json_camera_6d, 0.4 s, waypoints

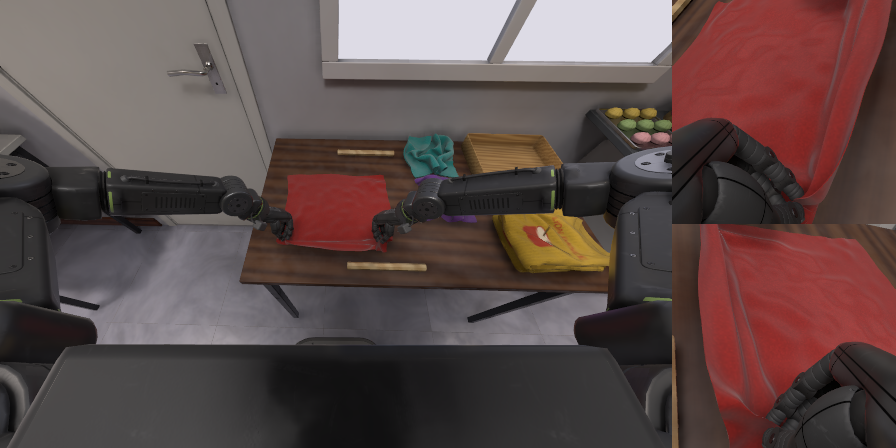R 130 45 645, 0 79 62, -69 -45 57, 0, tips 13 35 103, 17 47 105, 3 45 105, -10 41 102, -23 42 92. L -151 39 649, -1 79 61, -68 45 -58, 0, tips 13 -36 103, 18 -48 105, 3 -45 105, -10 -41 102, -23 -43 92. Base. Head 0 58. Camera 1368, 0 -53 -85
{"right": {"position": [0.130, 0.045, 0.645], "rotation": [-0.722, 0.425, -0.546, -0.692, -0.448, 0.566], "gripper": 0.000, "thumb": [0.013, 0.035, 0.103], "index": [0.017, 0.047, 0.105], "middle": [0.003, 0.045, 0.105], "ring": [-0.010, 0.041, 0.102], "little": [-0.023, 0.042, 0.092]}, "left": {"position": [-0.151, 0.039, 0.649], "rotation": [0.734, 0.423, -0.531, -0.679, 0.446, -0.583], "gripper": 0.000, "thumb": [0.013, -0.036, 0.103], "index": [0.018, -0.048, 0.105], "middle": [0.003, -0.045, 0.105], "ring": [-0.010, -0.041, 0.102], "little": [-0.023, -0.043, 0.092]}, "base": [0.000, 0.000, 0.000], "head": [0.002, 1.011]}

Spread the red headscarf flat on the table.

{"right": {"position": [0.129, 0.052, 0.660], "rotation": [-0.725, 0.416, -0.549, -0.689, -0.455, 0.564], "gripper": 0.000, "thumb": [0.014, 0.046, 0.099], "index": [0.017, 0.039, 0.102], "middle": [0.003, 0.042, 0.104], "ring": [-0.010, 0.041, 0.102], "little": [-0.023, 0.043, 0.092]}, "left": {"position": [-0.151, 0.046, 0.664], "rotation": [0.735, 0.423, -0.530, -0.679, 0.447, -0.583], "gripper": 0.000, "thumb": [0.014, -0.046, 0.100], "index": [0.017, -0.040, 0.102], "middle": [0.003, -0.041, 0.103], "ring": [-0.010, -0.041, 0.102], "little": [-0.023, -0.043, 0.092]}, "base": [0.000, 0.000, 0.000], "head": [0.003, 1.010]}
